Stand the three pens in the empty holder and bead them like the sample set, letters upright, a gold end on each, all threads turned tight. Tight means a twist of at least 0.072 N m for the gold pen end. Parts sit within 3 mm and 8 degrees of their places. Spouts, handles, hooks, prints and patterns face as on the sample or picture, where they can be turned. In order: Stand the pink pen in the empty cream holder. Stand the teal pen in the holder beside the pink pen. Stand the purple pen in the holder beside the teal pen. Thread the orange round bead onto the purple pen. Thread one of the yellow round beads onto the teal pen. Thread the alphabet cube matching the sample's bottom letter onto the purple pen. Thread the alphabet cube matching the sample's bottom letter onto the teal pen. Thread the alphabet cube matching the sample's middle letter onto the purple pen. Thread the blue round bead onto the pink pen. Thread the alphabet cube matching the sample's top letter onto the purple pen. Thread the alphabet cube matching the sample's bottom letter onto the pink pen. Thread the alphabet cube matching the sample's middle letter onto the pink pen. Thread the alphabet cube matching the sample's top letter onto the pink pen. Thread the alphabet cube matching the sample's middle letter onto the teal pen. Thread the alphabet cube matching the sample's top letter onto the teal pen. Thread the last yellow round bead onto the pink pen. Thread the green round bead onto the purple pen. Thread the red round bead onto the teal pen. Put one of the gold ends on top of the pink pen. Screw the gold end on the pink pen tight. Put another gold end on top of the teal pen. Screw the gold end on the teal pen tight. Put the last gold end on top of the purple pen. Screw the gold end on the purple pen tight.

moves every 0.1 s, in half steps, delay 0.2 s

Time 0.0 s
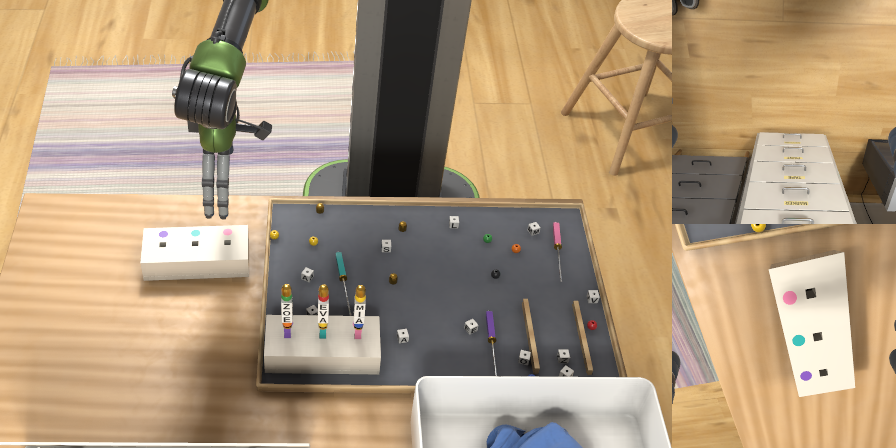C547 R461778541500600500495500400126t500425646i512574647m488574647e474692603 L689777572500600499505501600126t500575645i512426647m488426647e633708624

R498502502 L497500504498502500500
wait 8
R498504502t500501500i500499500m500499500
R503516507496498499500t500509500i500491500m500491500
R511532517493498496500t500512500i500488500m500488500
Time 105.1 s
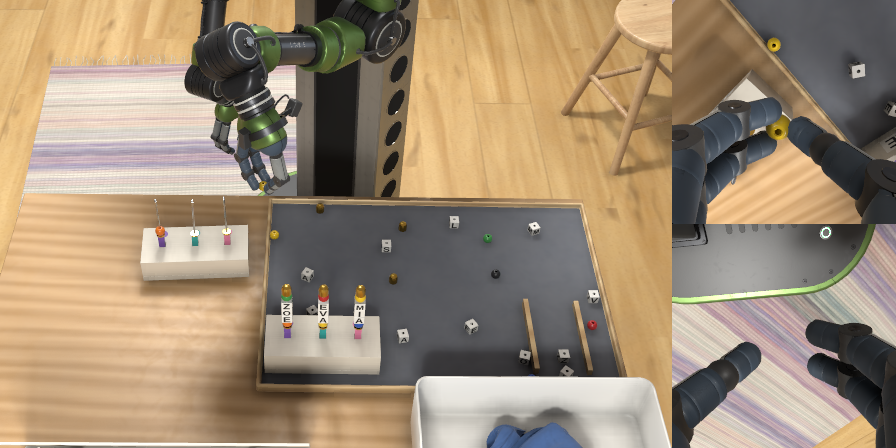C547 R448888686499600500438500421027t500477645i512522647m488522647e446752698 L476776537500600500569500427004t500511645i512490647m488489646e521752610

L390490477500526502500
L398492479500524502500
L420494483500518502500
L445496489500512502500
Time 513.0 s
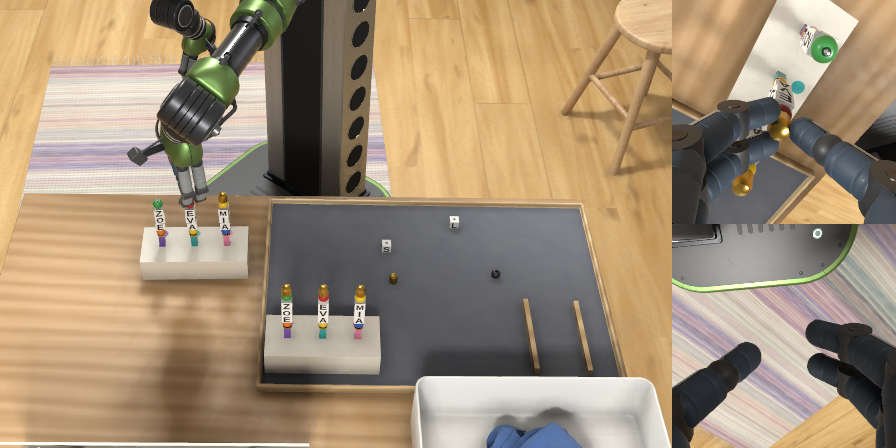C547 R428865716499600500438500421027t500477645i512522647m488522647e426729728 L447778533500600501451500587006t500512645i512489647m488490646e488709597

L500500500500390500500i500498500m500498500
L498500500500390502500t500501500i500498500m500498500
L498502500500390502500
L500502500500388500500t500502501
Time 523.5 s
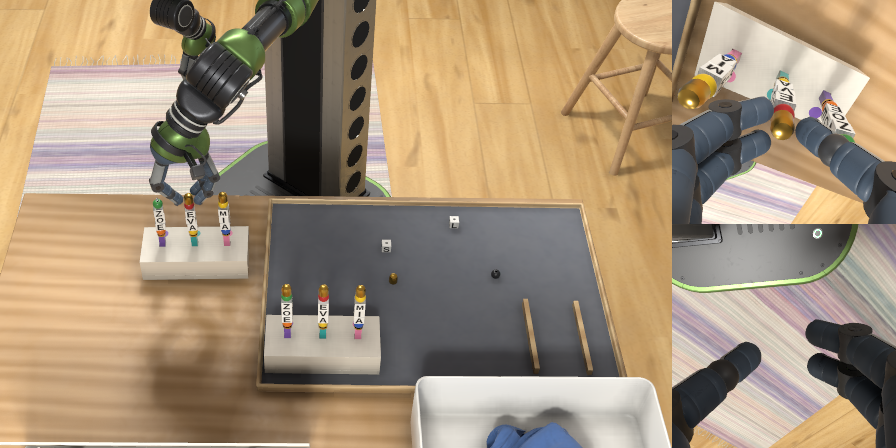C547 R428865716499600500438500421027t500477645i512522647m488522647e426729728 L447778532500600501411501455014t500516646i512485647m488485647e496723618

L500500500
L500504502500506500500t500495500i500505500m500506500
L501504504500556498500t500494500i500505500m500506500
L501502504500588500500t500498499i500502499m500502499
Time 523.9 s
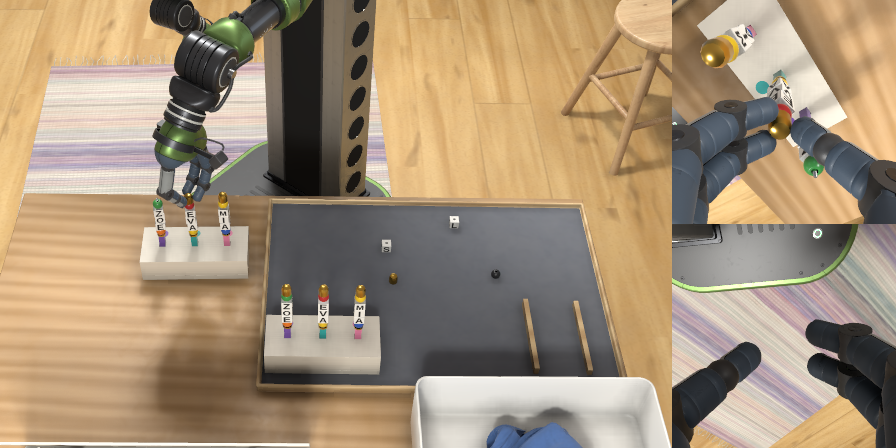C547 R428865716499600500438500421027t500477645i512522647m488522647e426729728 L447778532499600500440500420007t500512646i512488647m488489647e496724623

L499502504500604500500t500495497i500504498m500504498
L499504504500608502500t500492496i500506497m500506497
L497502504502608502500t500491496i500507497m500507497
L499502504502608502500
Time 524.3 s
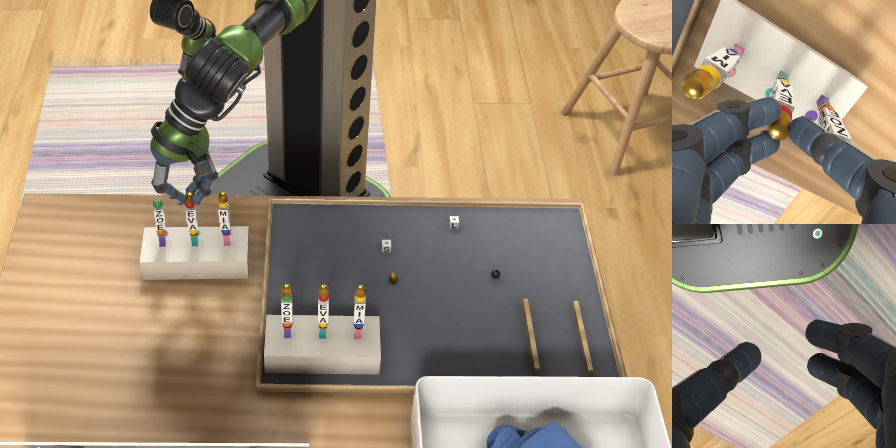C547 R428865716499600500438500421027t500477645i512522647m488522647e426729728 L447778532501600500408501461004t500511645i512489647m488491647e496723620

L499500504500608502500
L501502504500608502500
L501502504500608500500
L501500504502608500500
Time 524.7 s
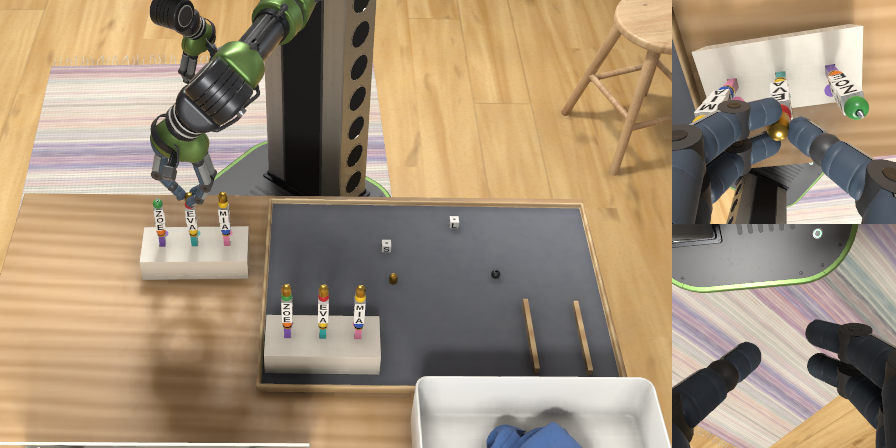C547 R428865716499600500438500421027t500477645i512522647m488522647e426729728 L447779533500600500404500528003t500510645i512490646m488491647e494719610

L501500504502608500500
L502500502502588500500t500493497i500505498m500505498
L502500502500556500500t500498499i500501499m500501499
L500500502500506500500t500504500i500497500m500495500
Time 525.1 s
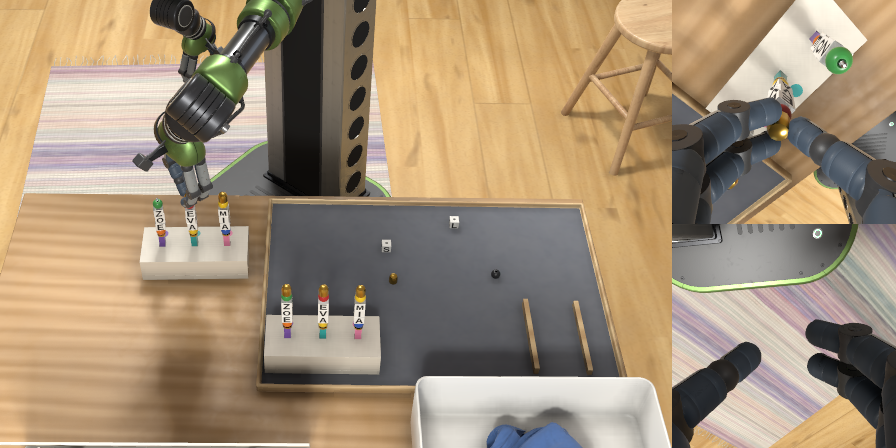C547 R428865716499600500438500421027t500477645i512522647m488522647e426729728 L447779533500600500442500582003t500510645i512490646m488491646e490712599

L500500502500452500500t500506500i500495500m500494500
L500500500500412500500t500506500m500494500
L500500500500394500500i500496500
L498500500500388500500t500501500i500499500m500498500
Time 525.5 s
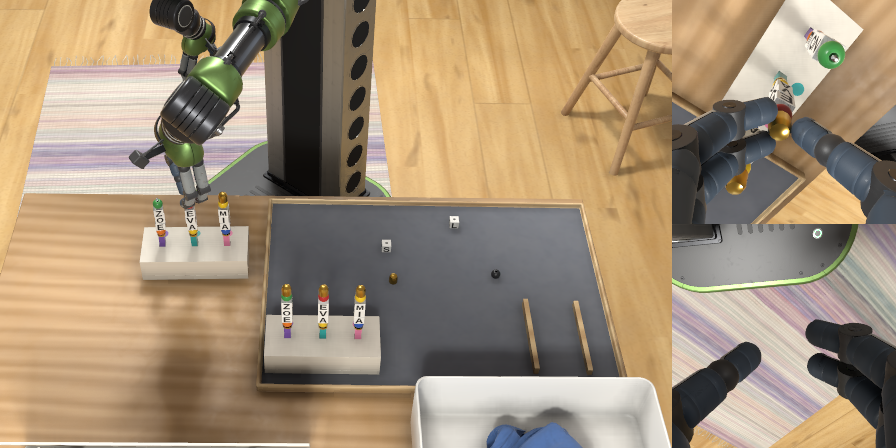C547 R428865716499600500438500421027t500477645i512522647m488522647e426729729 L447778533500600500440500580011t500514645i512487646m488487646e488711598

L498500500500388502500
L498502500500388502500
L500502500498390500500
L500502500498390500500
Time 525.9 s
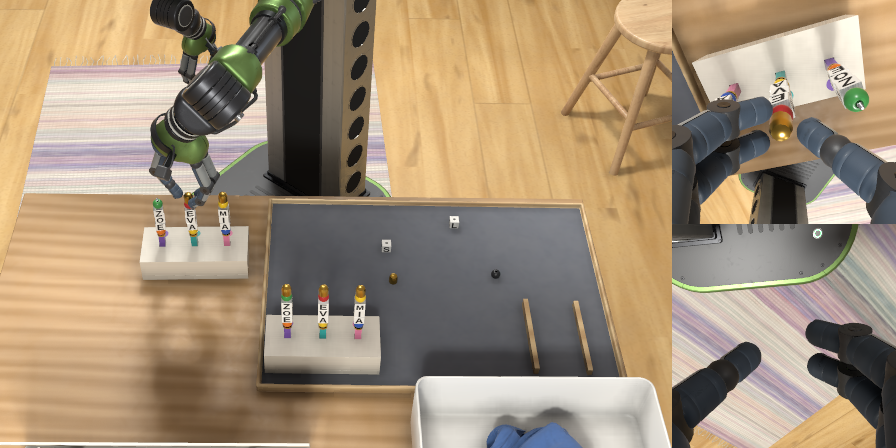C547 R428865716499600500438500421027t500477645i512522647m488522647e426729729 L447778533500600501403500523015t500517645i512485646m488484646e494718608

L502500498498390500500
L502500498500390502500
L502500500500390502500
L500500500498412502500t500496500i500504500m500505500
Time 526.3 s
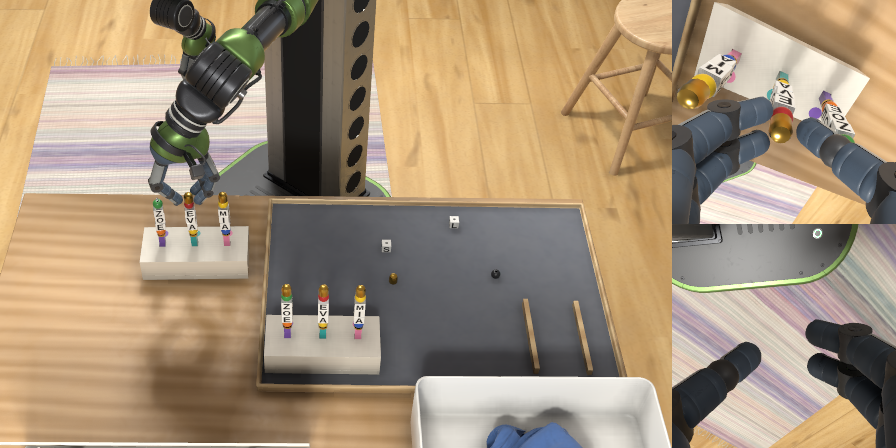C547 R428865716499600500438500421027t500477645i512522647m488522647e426729728 L447778532501600501411501455015t500517645i512485646m488484646e496723618

hold
L500502502500506500500i500504500
L499504504500556498500t500496500i500504500m500505500
L499504504500588500500t500496500i500504500m500505500
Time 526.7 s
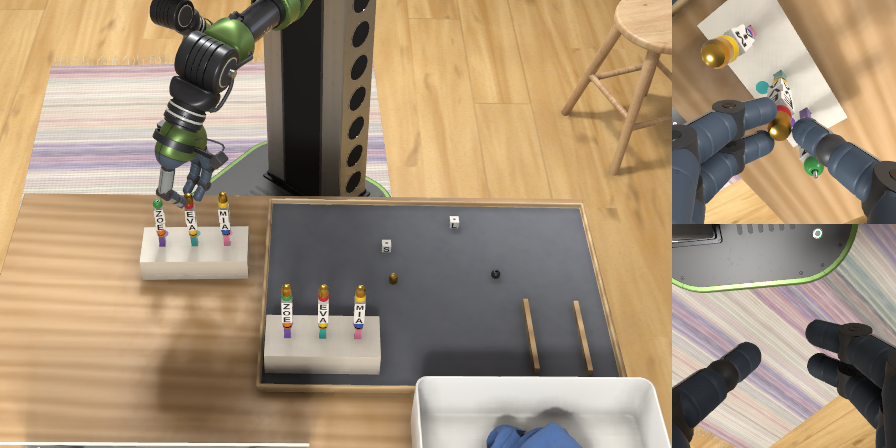C547 R428865716499600500438500421027t500477645i512522647m488522647e426729728 L447778532499600500440500420009t500513645i512488646m488488647e496724623

L499502504500604500500t500501500i500502500m500499500
L499502504500608502500t500498499i500502499m500501499
L499502504500608502500t500495497i500504498m500504498
L499500504500608502500t500491496i500505497m500506497
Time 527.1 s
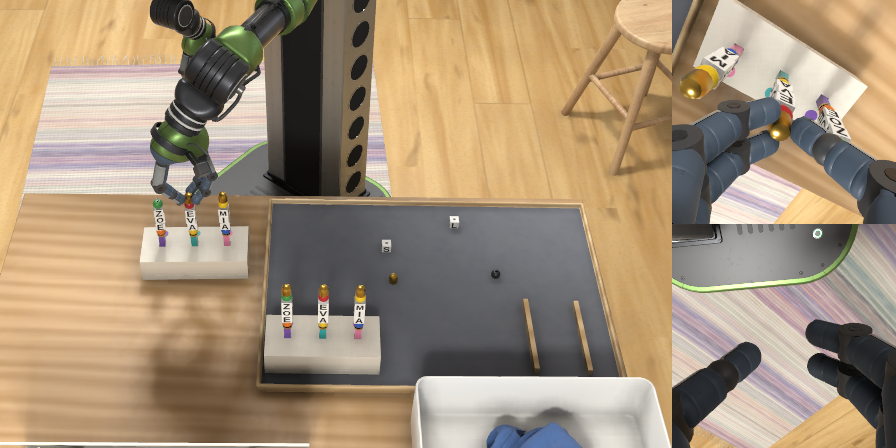C547 R428865716499600500438500421027t500477645i512522647m488522647e426729728 L447779532501600500408501461006t500513645i512489647m488490647e496723620

L499500504500608502500t500494497i500504498m500504498
L501500504500608500500t500495498m500503499
L501500504500606500500t500496499m500502500
L501500504502606500500
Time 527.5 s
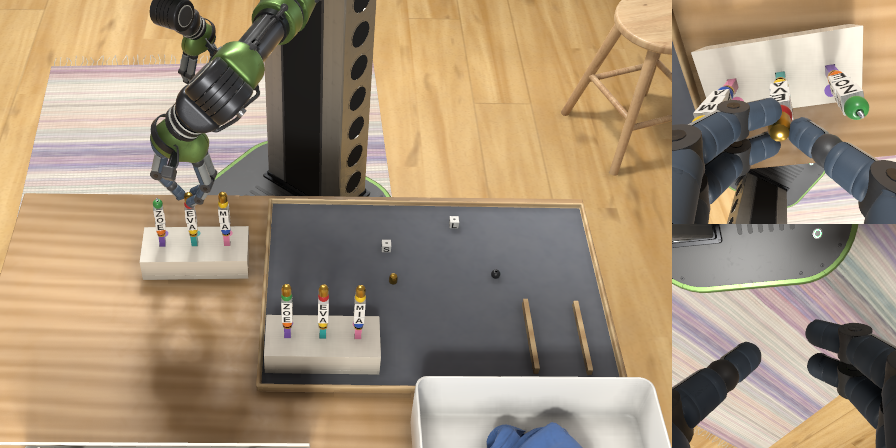C547 R428865716499600500438500421027t500477645i512522647m488522647e426729728 L447779533500600500404500528004t500511644i512490646m488491646e494719610

L501500504502608500500m500503499
L502500502502588500500
L502500502502552500500
hold
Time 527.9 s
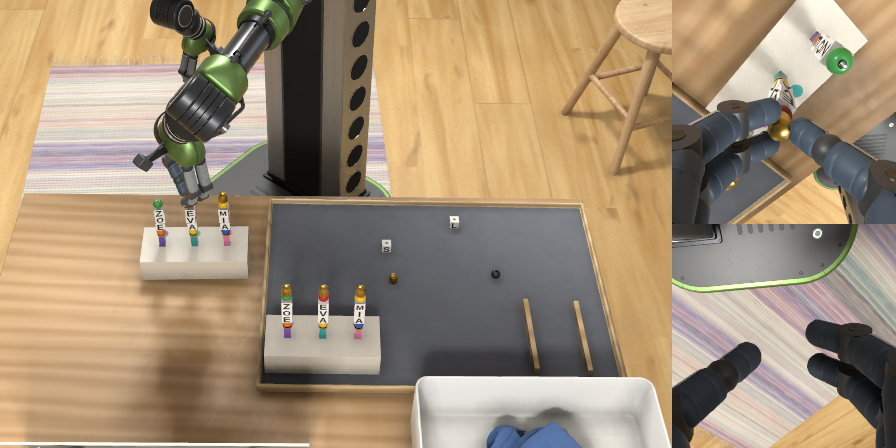C547 R428865716499600500438500421027t500477645i512522647m488522647e426729728 L447779533500600500442500581004t500511645i512490646m488491646e490712600

hold
hold
L500500502498502500500t500497499i500503499m500502499
L500500502498500500500t500499500i500501500m500501500
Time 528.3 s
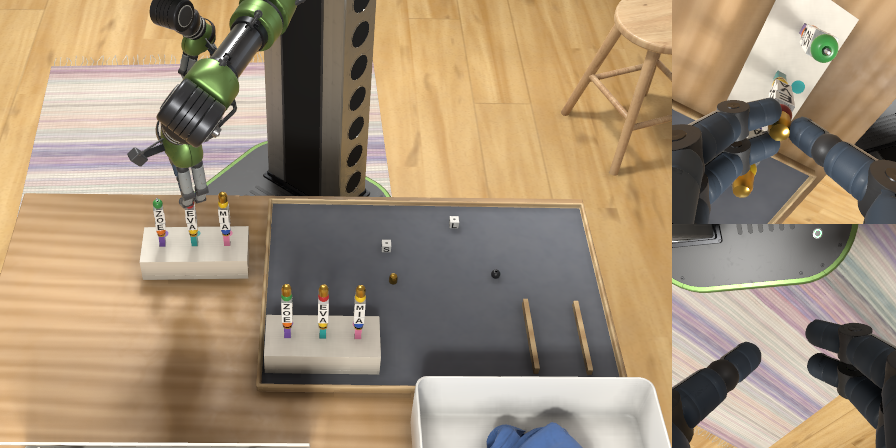C547 R428865716499600500438500421027t500477645i512522647m488522647e426729729 L447779533500600501455499589004t500511645i512490646m488491646e488709596

L500500502500468500500t500501500i500499500m500499500
L498500500500428500500t500502500i500498500m500498500
L498500500500400500500t500503500i500497500m500497500
L500500500500390502500
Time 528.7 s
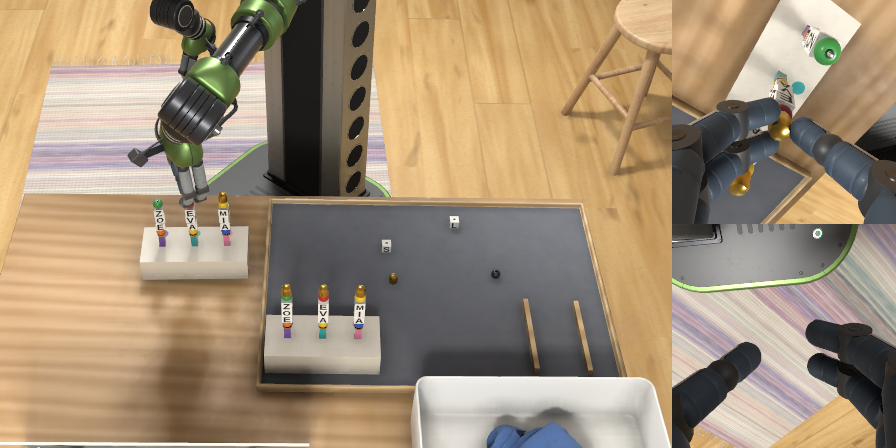C547 R428865716499600500438500421027t500477645i512522647m488522647e426729729 L447779533500600500446500584006t500513645i512489646m488490646e488710597

L500500500500390502500
L500502500500390502500i500499500m500497500
L500502500500390500500t500501500i500499500
L500502500500388500500i500499500
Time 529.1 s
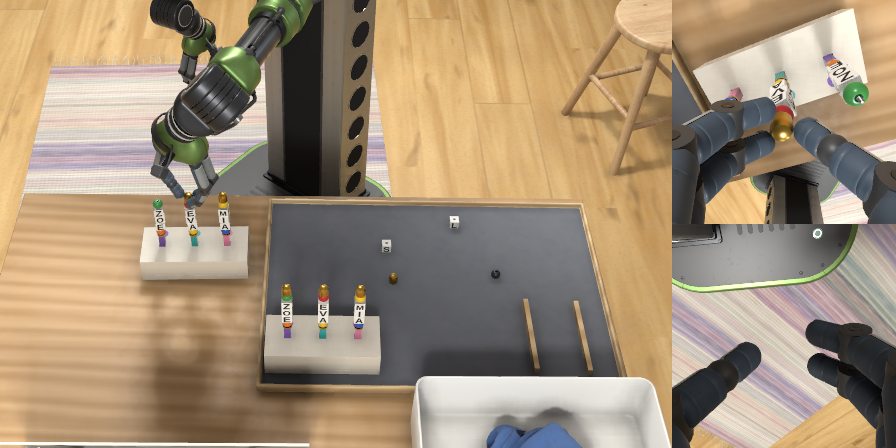C547 R428865716499600500438500421027t500477645i512522647m488522647e426729729 L447778533500600500405500531011t500515645i512486646m488487646e493717606

L500500498498388500500i500499500
L500500498498390500500
L502500500498390500500i500499500
L502500500498396502500t500496500i500504500m500504500
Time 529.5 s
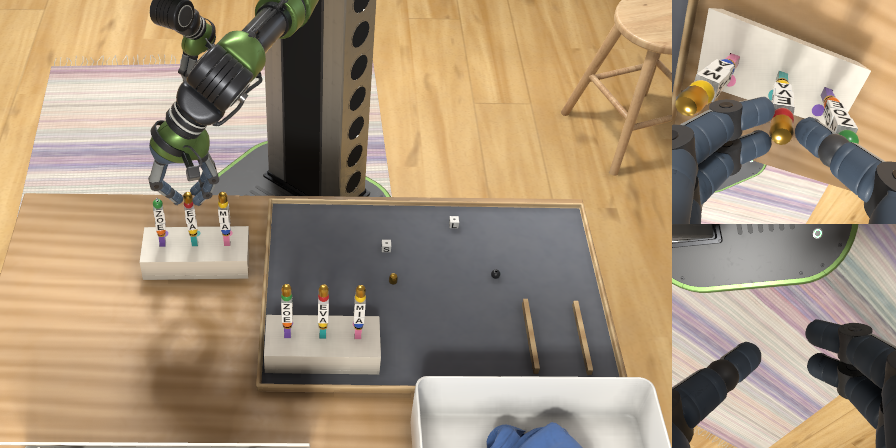C547 R428865716499600500438500421027t500477645i512522647m488522647e426729728 L447779532500600501407501463013t500516645i512485646m488485646e496722617

L500502502498432502500
L498502500498478502500t500496500i500505500m500504500
L499504504500534500500t500496500i500505500m500505500
L501502504500574500500t500501500i500505500m500499500
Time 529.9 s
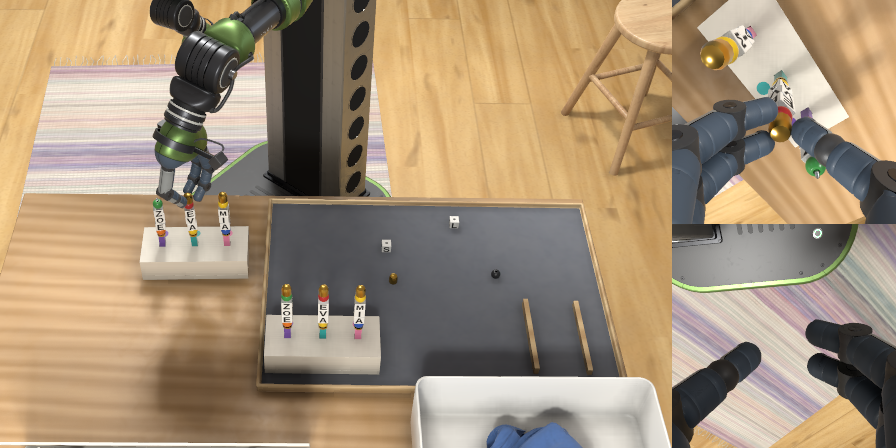C547 R428865716499600500438500421027t500477645i512522647m488522647e426729728 L447778532500600500440500420008t500513645i512488646m488488646e496724623

L501502504500598500500i500505500m500499500
L499502504500606500500t500499500i500501500m500501500
L498502502500608500500t500494498i500501499m500504499
L499500504500608502500t500491497i500502498m500507498
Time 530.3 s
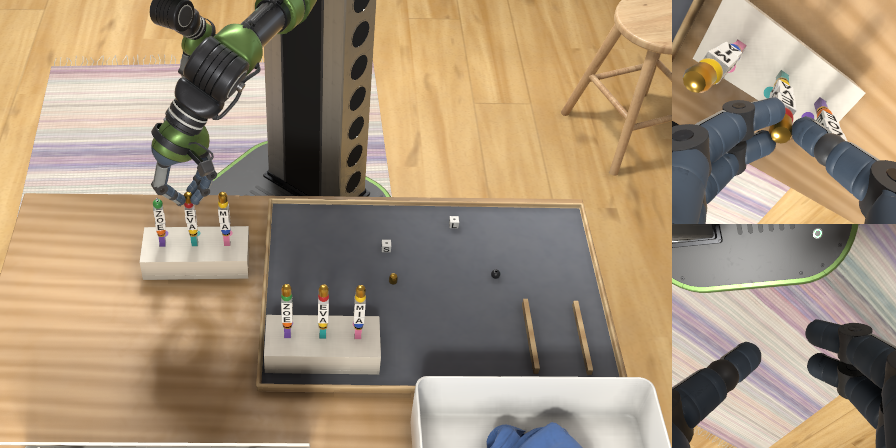C547 R428865716499600500438500421027t500477645i512522647m488522647e426729728 L447779532500600500411500454006t500514646i512492647m488488647e497724621

L499500504502608502500i500504498
L501500504502608502500m500508497
L502500502500608500500t500493497
L501500504500606500500t500492497m500509497
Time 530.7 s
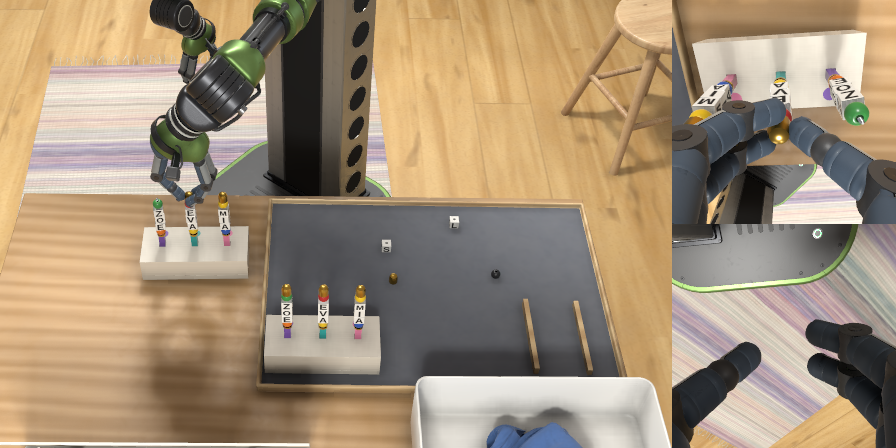C547 R428865716499600500438500421027t500477645i512522647m488522647e426729728 L447779533500600500402500520003t500511645i512493646m488488647e495720612

L501500504500606500500
L501500504502602500500t500494498m500507498
L501500504502574500500t500498499i500501499m500502499
L502498502502534500500t500501500i500499500m500499500
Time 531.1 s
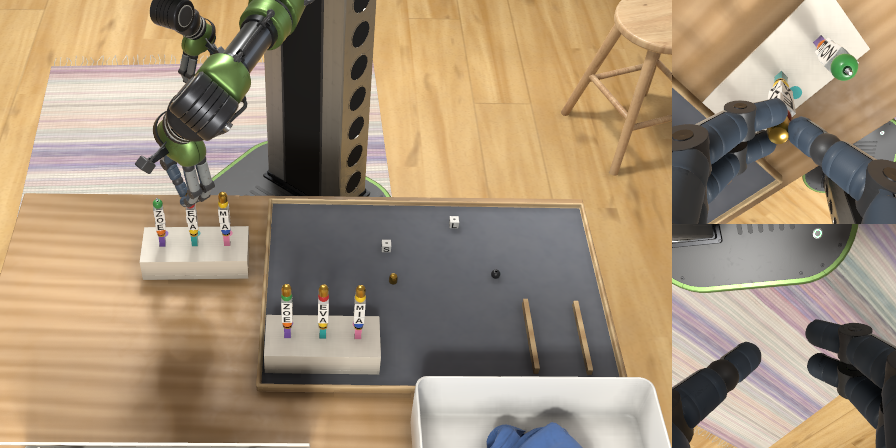C547 R428865716499600500438500421027t500477645i512522647m488522647e426729728 L447779533500600500435500576003t500511645i512493646m488488647e490713601

L500500502500476500500t500503500i500497500m500498500
L500500500498430500500t500504500i500496500m500497500
L500500500500400500500i500496500m500497500
L500500500500390500500
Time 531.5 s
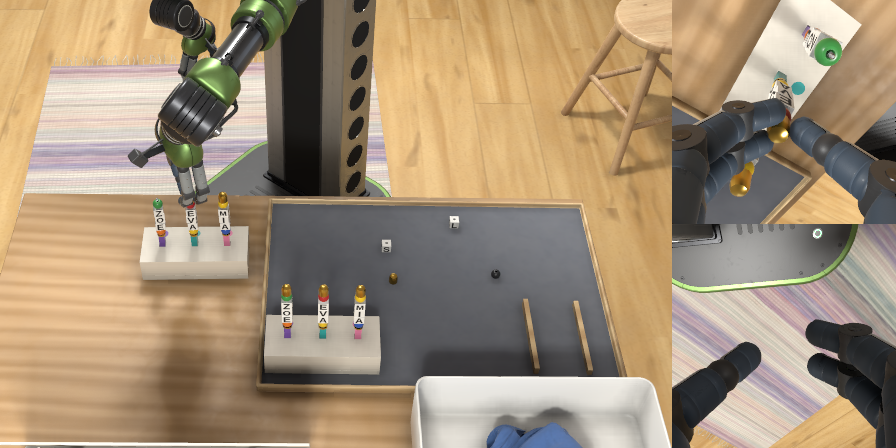C547 R428865716499600500438500421027t500477645i512522647m488522647e426729729 L447779533500600500445500584007t500513645i512492646m488486647e488710597

L498500500500388502500i500496501m500499500
L498502500500390502500t500501500
L498502500500390502500i500497500
L500500500500390500500i500498500m500501499
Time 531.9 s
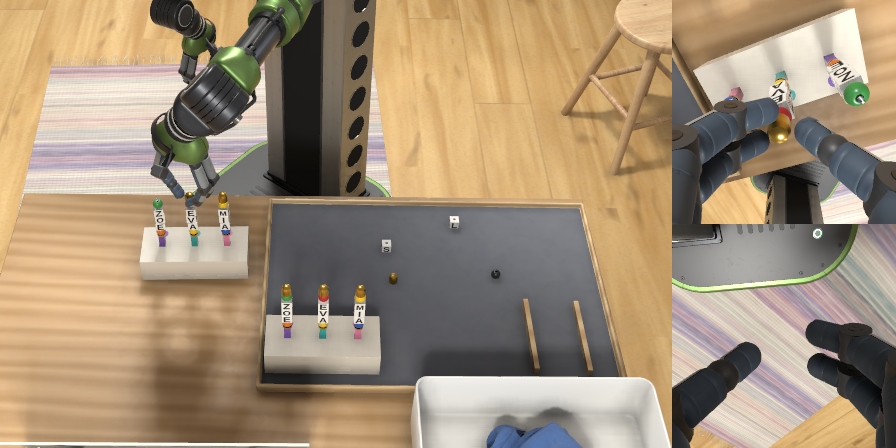C547 R428865716499600500438500421027t500477645i512522647m488522647e426729729 L447778533500600500405500531012t500515645i512488646m488484647e493717606

L502500500498390500500
L502500498498390500500
L502500500498388500500
L500500500498396500500t500496500i500504500m500504500
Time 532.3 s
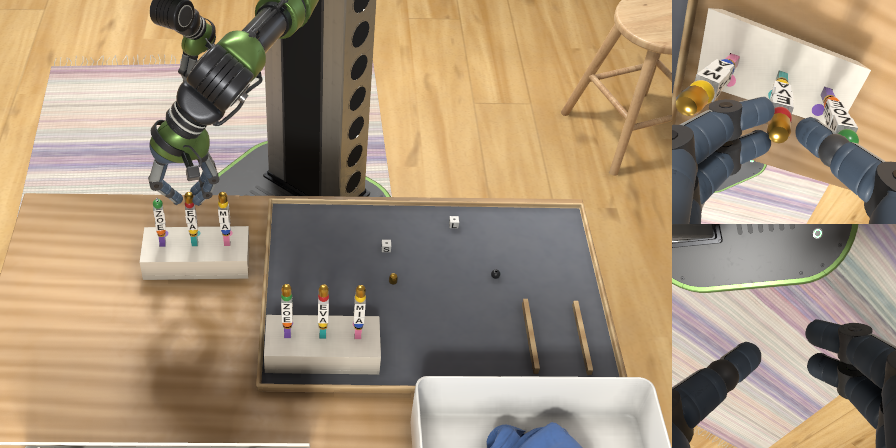C547 R428865716499600500438500421027t500477645i512522647m488522647e426729728 L447779532500600501407501463014t500516645i512485646m488485646e496722617

L500502500498432502500
L498502500498478502500t500495500i500504500m500504500
L500504502500532500500t500495500i500505500m500505500
L501502504500574500500t500501500
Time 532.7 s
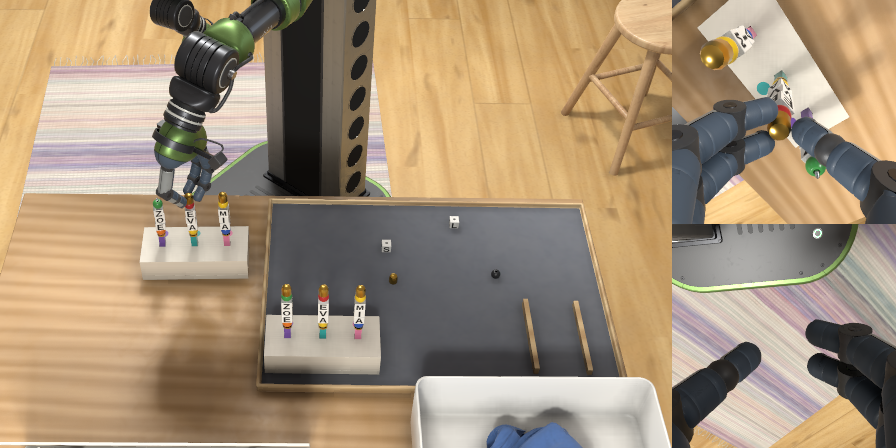C547 R428865716499600500438500421027t500477645i512522647m488522647e426729728 L447778532500600500440500420008t500513645i512488646m488488646e496724623

L501502504500598500500t500498499i500502499m500501499
L499502504500606502500t500495497i500503498m500503498
L497502504500608502500t500490496i500504498m500503498
L499502504500608502500i500505498
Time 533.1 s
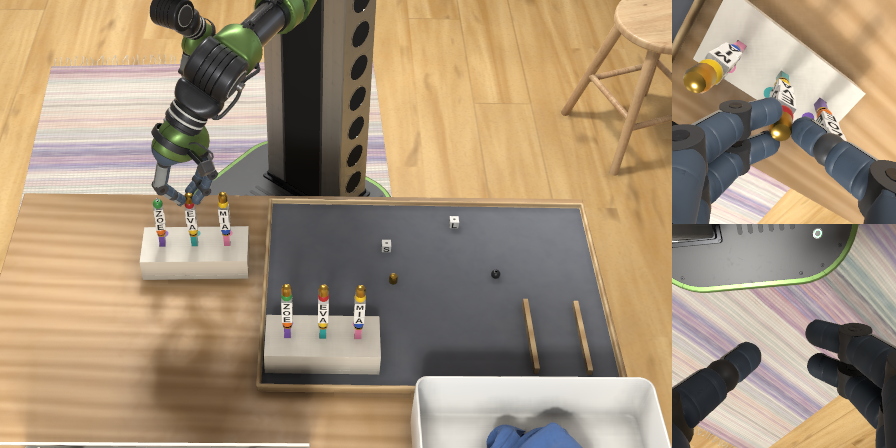C547 R428865716499600500438500421027t500477645i512522647m488522647e426729728 L447779532500600500412500453005t500513646i512490647m488490646e496724621

L499500504500608500500t500493497m500504499
L501500504500608500500i500506497m500505498
L501500504500608500500
L501500504502608500500
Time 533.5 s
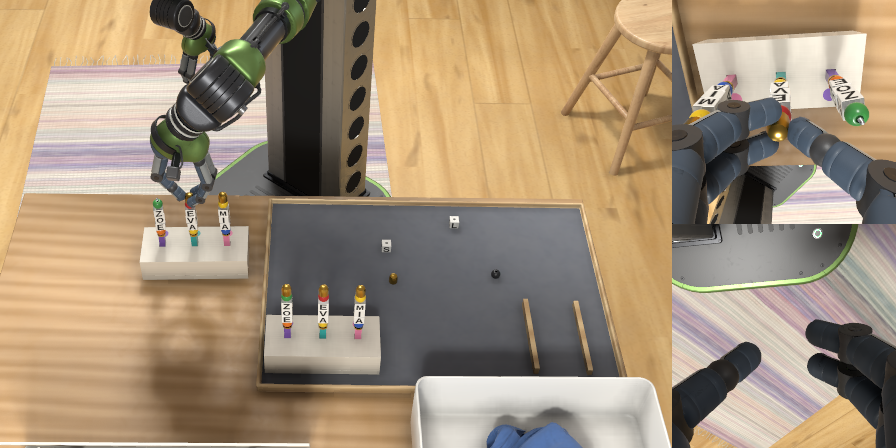C547 R428865716499600500438500421027t500477645i512522647m488522647e426729728 L447779533500600500402500519003t500510645i512490646m488490646e495720612

L501500504502608500500
L502500502502600500500
L501500504502568500500
L501500504500534500500
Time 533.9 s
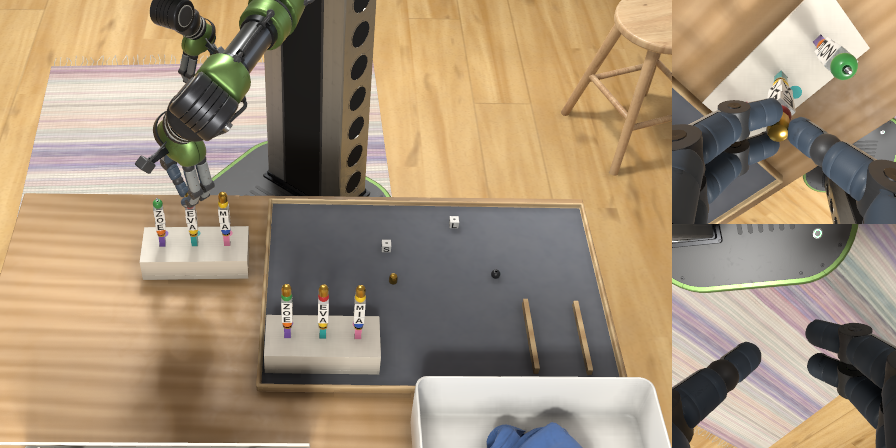C547 R428865716499600500438500421027t500477645i512522647m488522647e426729728 L447779533500600500436500577003t500510644i512490646m488490646e490713601

hold
L500500502
hold
Lt500495498i500504499m500503499
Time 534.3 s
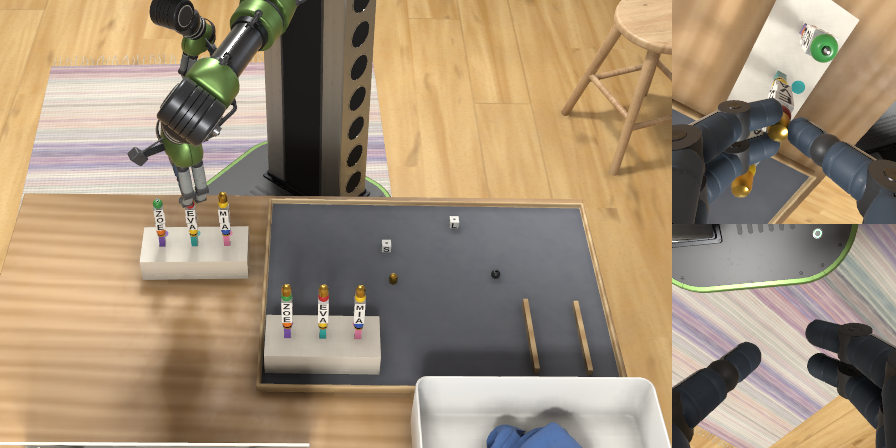C547 R428865716499600500438500421027t500477645i512522647m488522647e426729729 L447779533500600500455500589003t500510644i512490646m488491645e488710597

L500500500500504500500t500498500i500501500m500501500
L502500500500500500500t500501500i500499500m500499500
L500500500500468500500t500502500i500498500m500498500
L500502500500428500500t500503500i500497500m500497500
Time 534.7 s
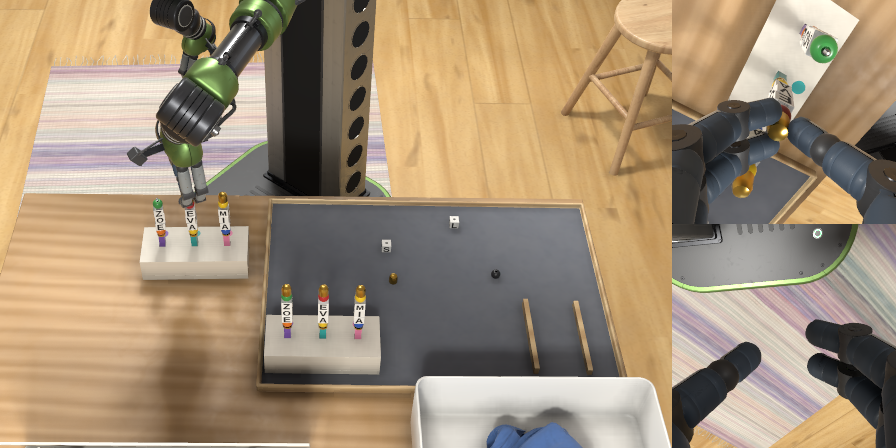C547 R428865716499600500438500421027t500477645i512522647m488522647e426729729 L447779533500600500455500590004t500511645i512490646m488490646e487709597

L498502500500400500500
L500500502500390502500t500501500m500498500
L500500500500390502500
L500500500500390502500t500501500i500499500m500499500
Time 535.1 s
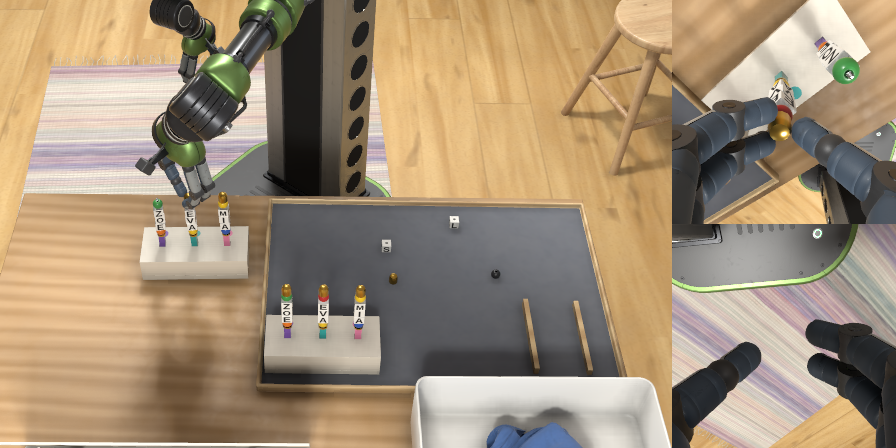C547 R428865716499600500438500421027t500477645i512522647m488522647e426729728 L447779533501600500421500562009t500514645i512487646m488488646e490713601

L498500500500390500500t500502500i500499500m500498500
L500500500500388500500m500498501
L500502500498388500500i500499501
L502502500498390500500
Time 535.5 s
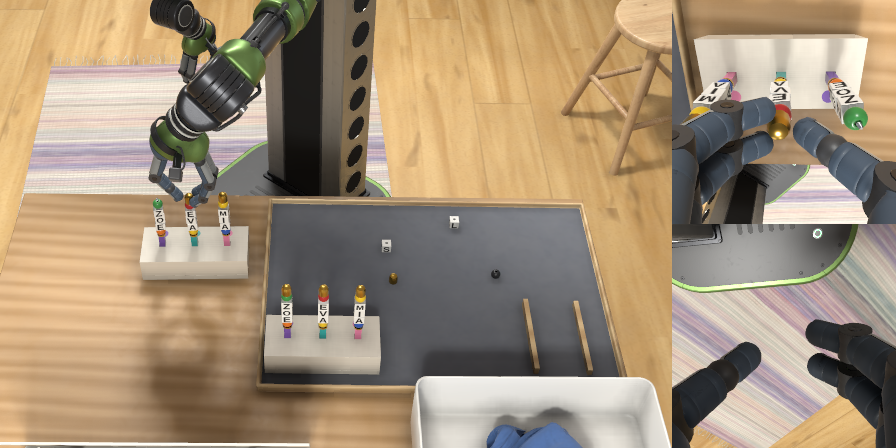C547 R428865716499600500438500421027t500477645i512522647m488522647e426729728 L447778532500600501400500497012t500515645i512486646m488486646e495720612

L502500500498390500500t500501500i500499500
L502500498498396502500t500497501i500504500m500504500
L500502500498432502500i500506500m500505500
L498502500498472502500t500496500i500505500m500505500
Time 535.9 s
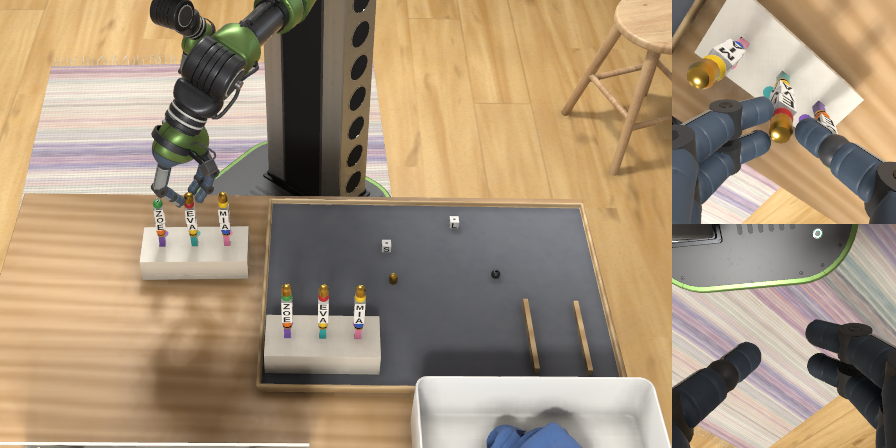C547 R428865716499600500438500421027t500477645i512522647m488522647e426729728 L448779532501600501425501434014t500516645i512485647m488485647e496724621

L500502502500496500500t500494500i500506500m500505500
L502502502t500499500i500501500m500505500
Lt500497499i500503499m500502499
Lt500494497i500505498m500504498
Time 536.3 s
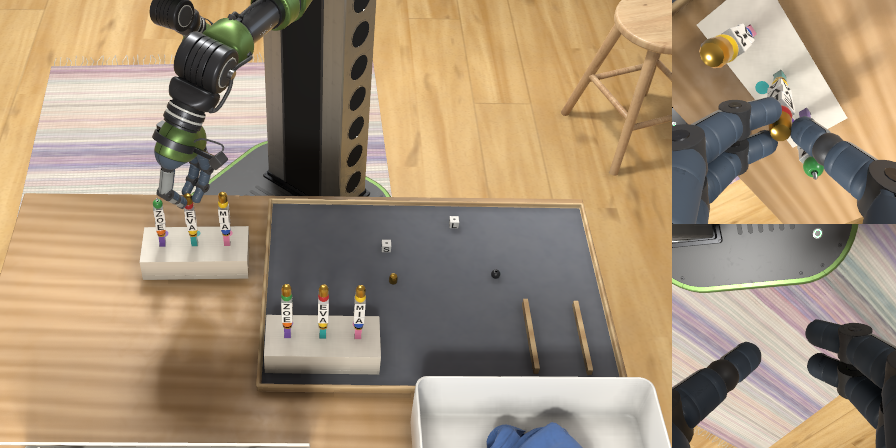C547 R428865716499600500438500421027t500477645i512522647m488522647e426729728 L447779532500600500440500420005t500512646i512490647m488489647e496724623

Lt500490496i500507497m500505497
Lt500491496m500506497
Lt500491496i500507497m500507497
L500502502500518500500
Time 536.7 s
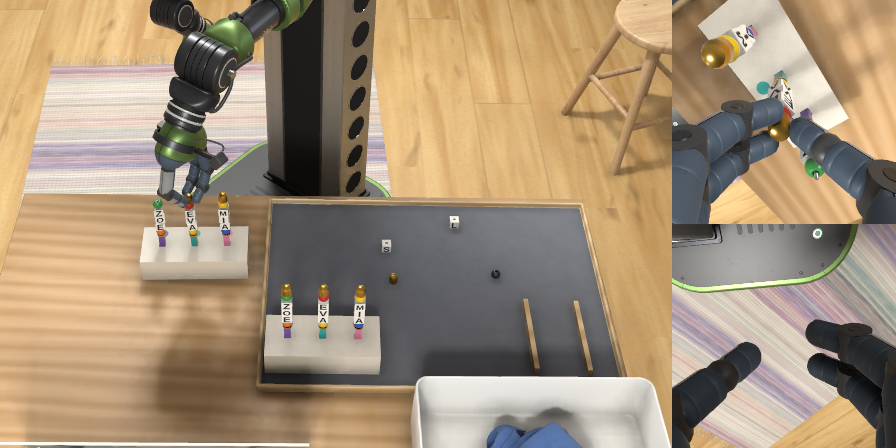C547 R428865716499600500438500421027t500477645i512522647m488522647e426729728 L447779532500600500440500420003t500511645i512491647m488490647e496724623

L500502502500548500500m500508497
L499502504500574500500
L499502504500588500500
L500500502500592502500
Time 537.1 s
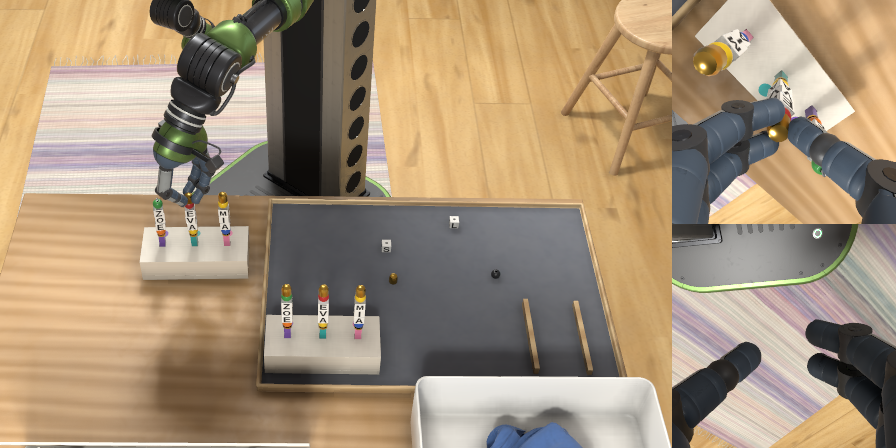C547 R428865716499600500438500421027t500477645i512522647m488522647e426729728 L447779532500600501427501432002t500510645i512492646m488490646e496724623

L500500502500592502500
L499502504500592502500
L499502504500592502500
L501500504500592500500
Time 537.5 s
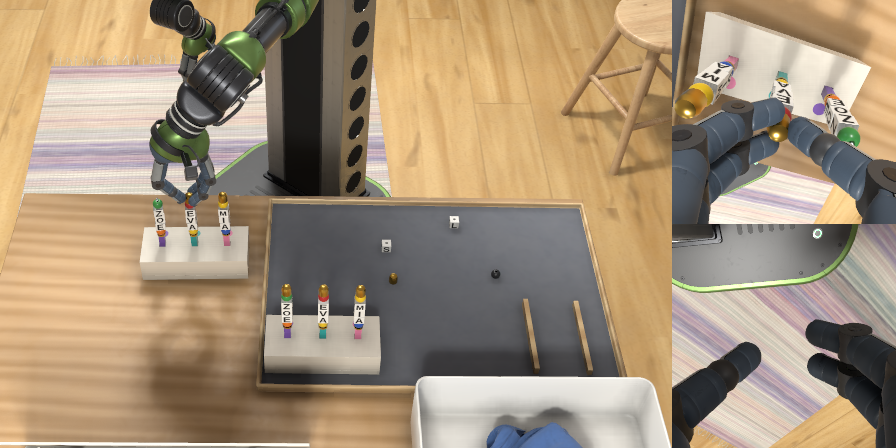C547 R428865716499600500438500421027t500477645i512522647m488522647e426729728 L447779532500600500402500482002t500510645i512492646m488490646e496722617

L501500504500592500500
L501502504500592500500
L501502504502592500500
L501500504502592500500
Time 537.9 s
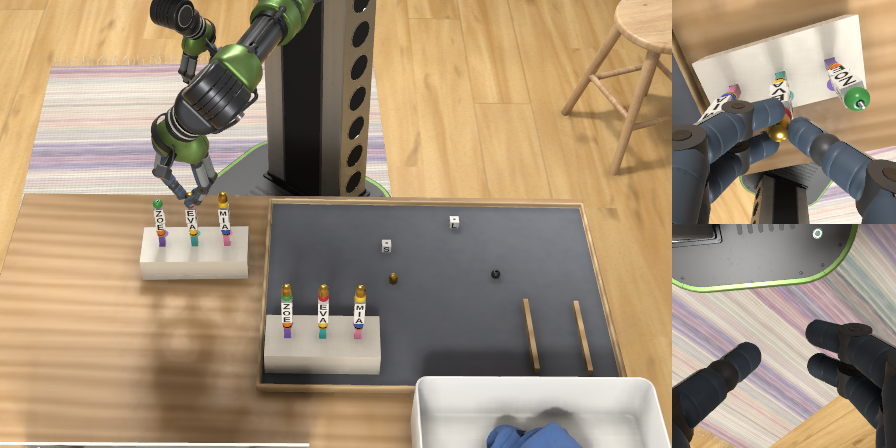C547 R428865716499600500438500421027t500477645i512522647m488522647e426729728 L447779533500600500408500539002t500510645i512492646m488490646e494718608

L502500502500592500500
L502500502500574502500
L501500504502544500500
hold
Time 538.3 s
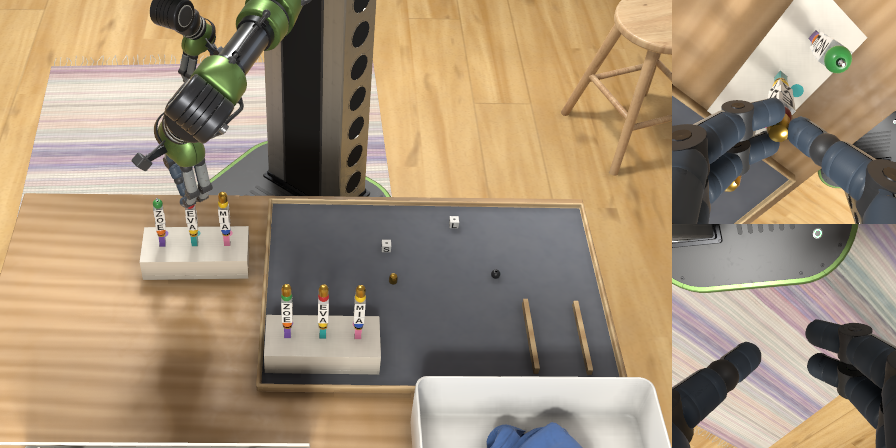C547 R428865716499600500438500421027t500477645i512522647m488522647e426729728 L447779533500600500444500583002t500510645i512492646m488490646e489712599

hold
hold
L500500502498504500500m500506498
L500500500498500500500t500496498i500503498m500504498
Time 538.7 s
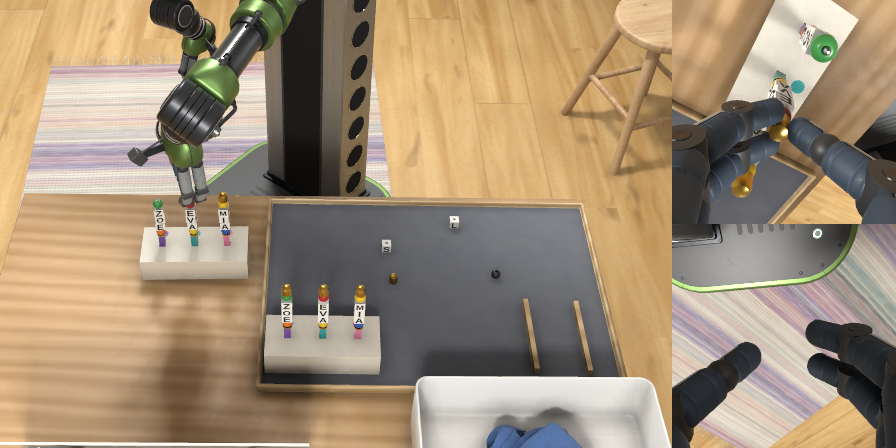C547 R428865716499600500438500421027t500477645i512522647m488522647e426729729 L447779533500600501455499589002t500510645i512492646m488491646e488709596

L500500500500468500500t500501500i500497500m500498500
L500500500500428500500t500506500i500494500m500495500
L498500500500400500500i500493500m500495500
L498502502500390502500t500505500i500494500m500495500
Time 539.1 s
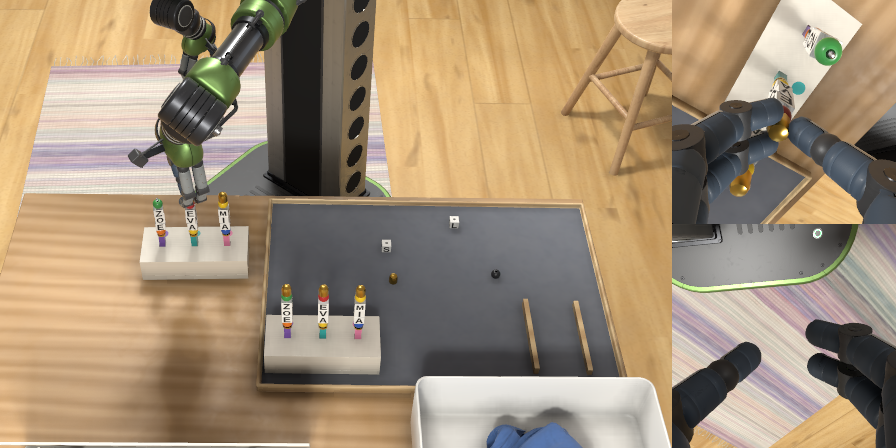C547 R428865716499600500438500421027t500477645i512522647m488522647e426729729 L447779533500600500446500584005t500511645i512490646m488489647e488710597

L500500500500390502500i500497500m500497500
L500500500500390502500m500499500
L500500498500390500500t500500501
L500502500500388500500
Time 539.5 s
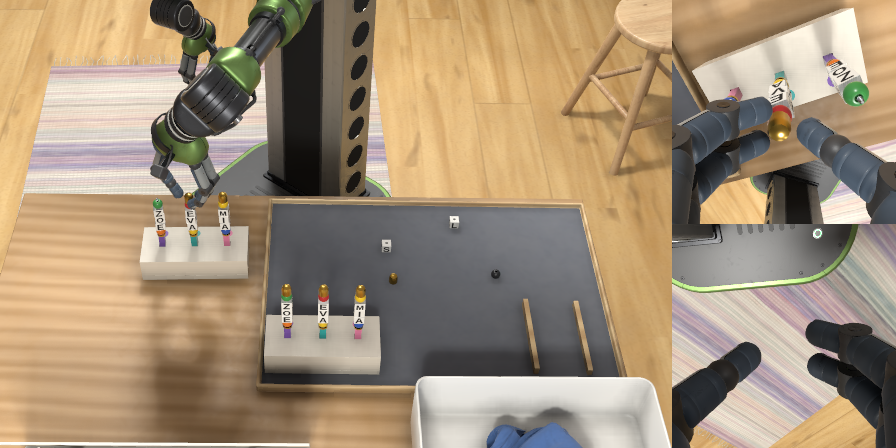C547 R428865716499600500438500421027t500477645i512522647m488522647e426729729 L447779533500600501405500531016t500517645i512484646m488484646e493717606

L500502500498388500500t500499500
L500500500498390500500
L502500500498390500500
L502500498498396502500t500496500i500503500m500504500
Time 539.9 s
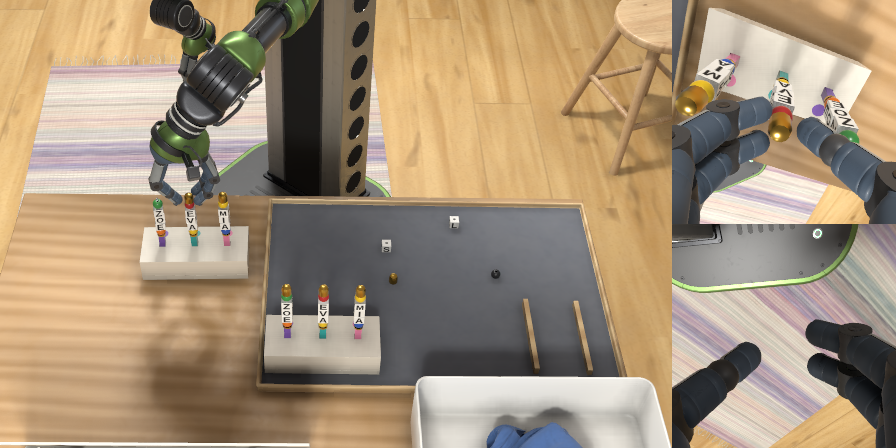C547 R428865716499600500438500421027t500477645i512522647m488522647e426729728 L447779532500600501407501462015t500517646i512484646m488484646e496722617

L500502500498432502500t500496500i500504500m500505500
L498502500498472502500t500496500i500504500
L500504502500496500500t500495500i500504500m500505500
L502502502t500495500i500504500m500505500
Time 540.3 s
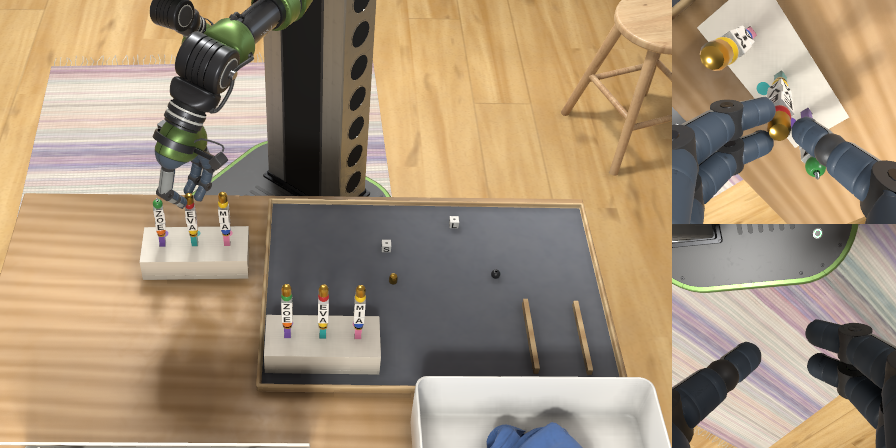C547 R428865716499600500438500421027t500477645i512522647m488522647e426729728 L447778532500600500440500420009t500513645i512487646m488487647e496724623

Lt500499500i500501500m500501500
Lt500497498i500503499m500503499
Lt500494496i500505497m500505497
Lt500492496i500506497m500506497
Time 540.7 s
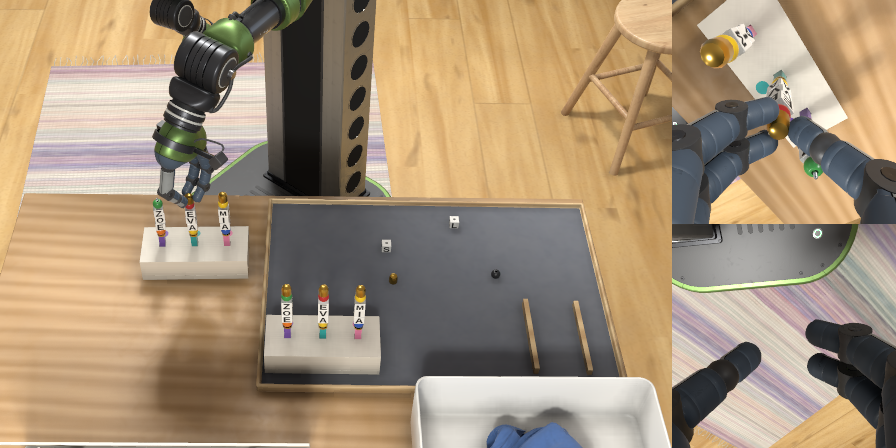C547 R428865716499600500438500421027t500477645i512522647m488522647e426729728 L447779532500600500440500420006t500511646i512488647m488489647e496724623

hold
Li500506498
L502500502500518500500m500505498
L500502502500548500500
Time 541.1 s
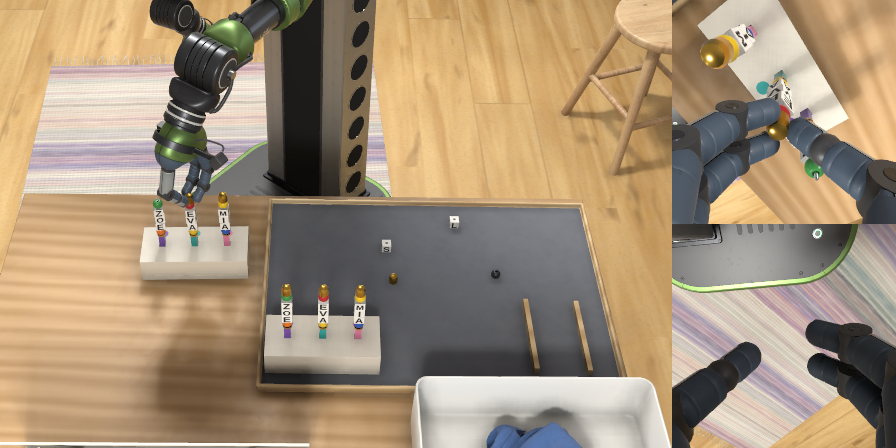C547 R428865716499600500438500421027t500477645i512522647m488522647e426729728 L447779532500600500440500420003t500510645i512489646m488491646e496724623

L499502504500574500500
L499502504500588500500
L499500504500592502500
L500500502500592502500t500494498i500505498m500503499
